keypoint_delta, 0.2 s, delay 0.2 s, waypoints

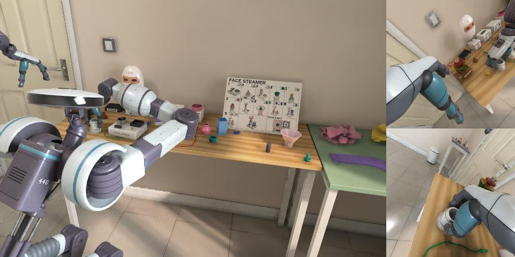R -525 679 1399, 0 100 0, -88 0 47, 37, tips 22 28 153, 34 86 154, 9 85 154. L -815 447 1419, 0 100 0, -47 0 -88, 119, tips 21 14 152, 30 -130 154, 6 -130 154. Base. Camera 722, 1 44 90, 100 -3 0

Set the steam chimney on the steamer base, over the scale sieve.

R511460500485500508511499492t502525494i498487497m499489496 B500500500
